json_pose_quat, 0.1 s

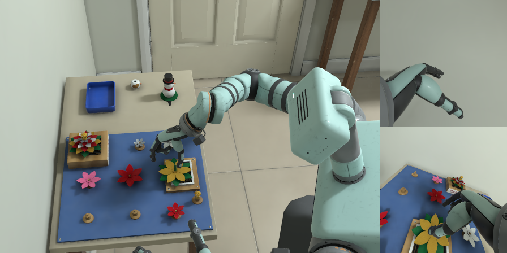R 554 -66 875, 0 32 -95, 100 -4 -1, 39, tips 13 4 104, 13 74 105, 5 36 62. L 410 364 1249, 77 -62 14, -59 -79 -18, 81, tips 13 10 103, 18 -89 104, 3 -90 105. Camera 280 731 1917, 17 -66 -73, -96 -26 1
{"right": {"position": [0.554, -0.066, 0.875], "rotation": [0.118, -0.710, -0.684, -0.114], "gripper": 0.039, "thumb": [0.013, 0.004, 0.104], "index": [0.013, 0.074, 0.105], "middle": [0.005, 0.036, 0.062]}, "left": {"position": [0.410, 0.364, 1.249], "rotation": [0.182, 0.595, -0.272, 0.734], "gripper": 0.081, "thumb": [0.013, 0.010, 0.103], "index": [0.018, -0.089, 0.104], "middle": [0.003, -0.090, 0.105]}}

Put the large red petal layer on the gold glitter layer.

{"right": {"position": [0.591, -0.053, 0.878], "rotation": [0.136, -0.661, -0.728, -0.122], "middle": [0.005, 0.037, 0.062]}, "left": {"position": [0.411, 0.364, 1.248], "middle": [0.003, -0.089, 0.105]}}
